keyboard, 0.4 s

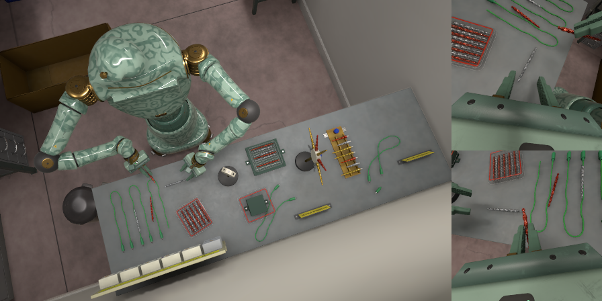R -375 1373 149, 41 74 -54, -79 0 -61, 8. L -193 1382 149, -54 74 -39, -58 0 81, 46. Base. Camera 1463, 1 98 19, 100 -1 0

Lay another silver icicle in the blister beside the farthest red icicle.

R> x3 L> a30 s14 e12
